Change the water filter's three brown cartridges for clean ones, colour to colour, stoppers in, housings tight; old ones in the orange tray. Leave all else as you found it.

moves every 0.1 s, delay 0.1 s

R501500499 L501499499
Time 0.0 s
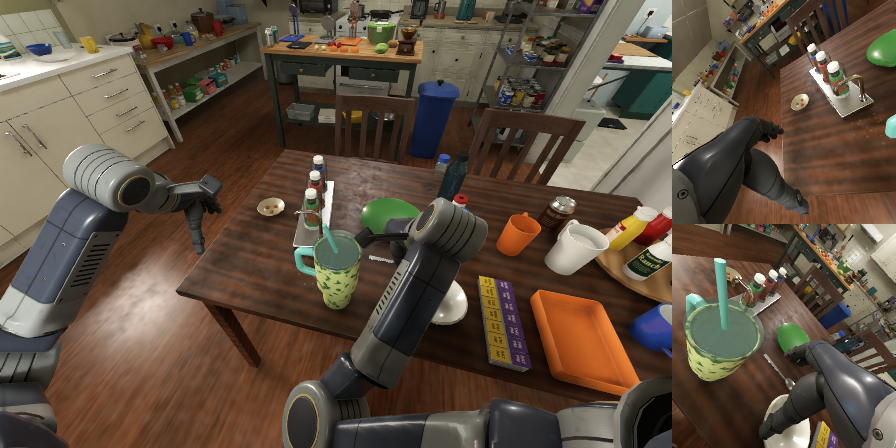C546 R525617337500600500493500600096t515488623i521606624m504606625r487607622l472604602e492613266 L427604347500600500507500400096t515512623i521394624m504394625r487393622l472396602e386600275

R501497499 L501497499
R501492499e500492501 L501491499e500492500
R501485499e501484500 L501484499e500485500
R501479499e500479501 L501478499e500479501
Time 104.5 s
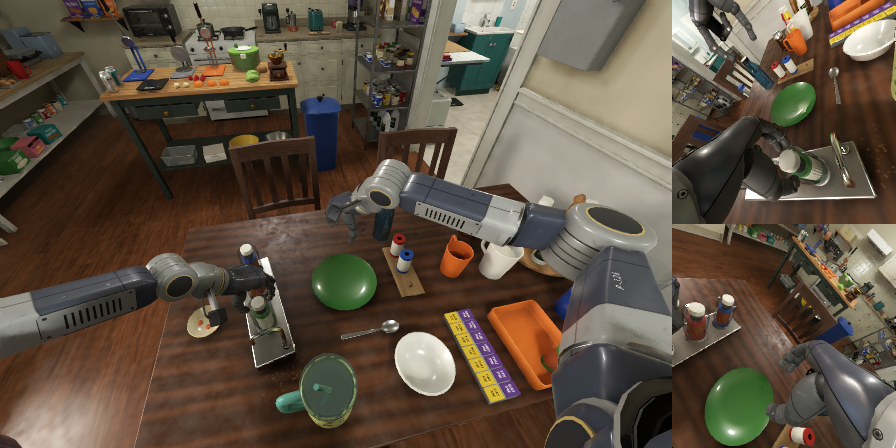C546 R498626366500600500441500581057t515511624i524583626m506583625r490540566l478539560e585574310 L446654331500600499433500426044t515483624i524424626m506423626r490460566l479461559e372574265

L500500499500470500500
L500499500501469501500
L500499501501463501500
L500499501500453501500
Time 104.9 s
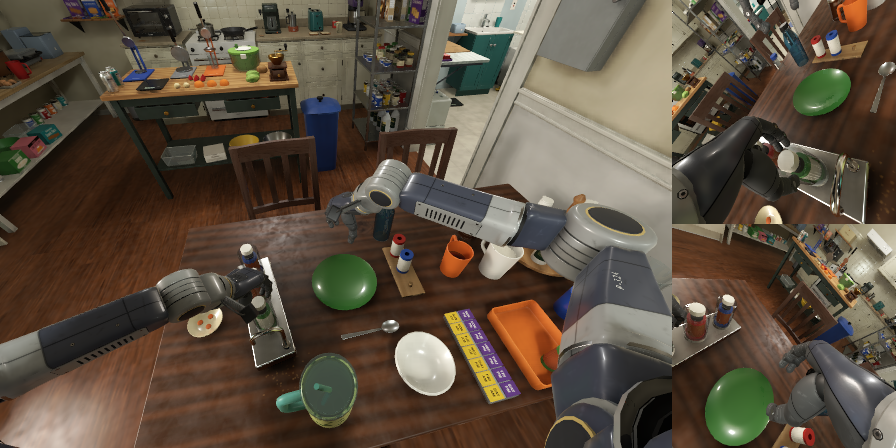C546 R499626366500600500441500581057t515511624i524583626m506583625r490540566l478539560e585574311 L446654331500600500476500403044t515483624i524424626m506423626r490460566l479461559e376594259

L501499501500445501500e538555517
L500500500500442501500e546546529
L500500499500442501500e548533537
L501500499500443501500e551525538
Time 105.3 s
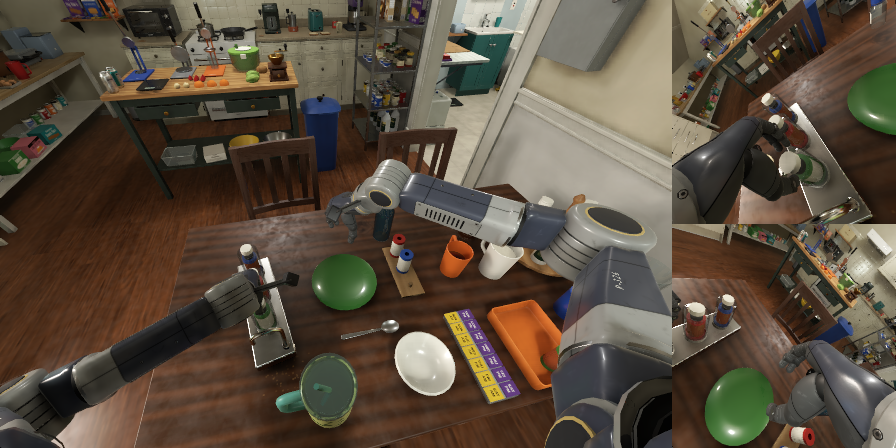C546 R499626366500600500441500581057t515511624i524583626m506583625r490540566l478539560e585574311 L446654332501600500558500418044t515483624i524424626m506423626r490460566l479461559e394614269

L501500498499454501500
L501501497499476501500
hold
hold
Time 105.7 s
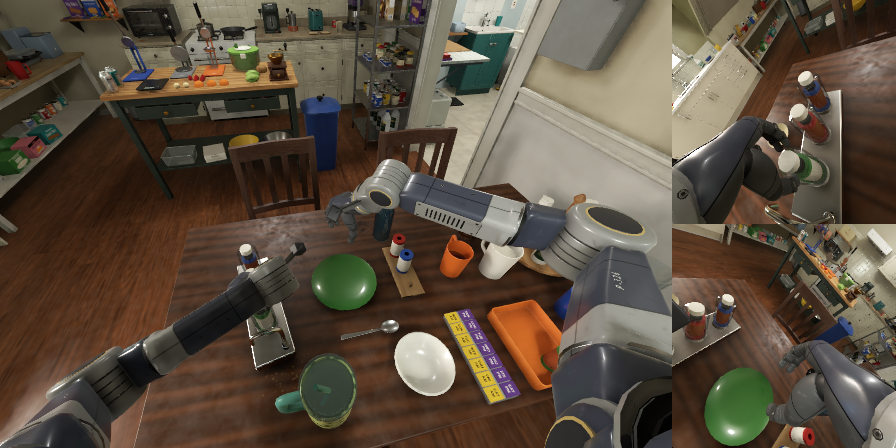C546 R498626366500600500441500581057t515511624i524583626m506583625r490540566l478539560e585574310 L446654331500600500587500450044t515483624i524424626m506423626r490460566l479461559e405619275

hold
L500500499
Lt500497500i500504500m500504500
Lt500488500i500512500m500512500
L500500499500501500500i500513500m500512500
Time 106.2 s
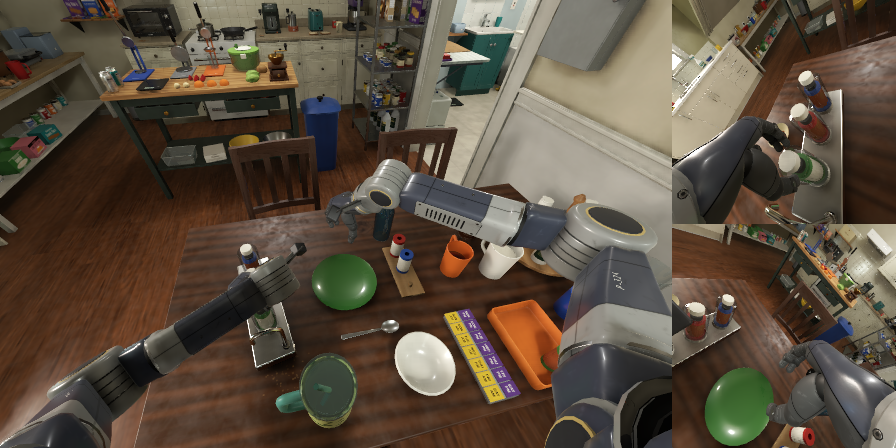C546 R498626366500600500441500581057t515511624i524583626m506583625r490540566l478539560e585574310 L446654331500600500586500450040t515481624i524426626m506426626r490460566l479461559e405619276

L500500499500502500500t500489500i500509500m500512500
L500500499500505500500t500496499i499504499m500503499
L500500499500522500500t502478493i498511496m499510495r500500498l500499498e479490491
L501500499500543500500t503463484i497519493m499517491r500500497l500500497
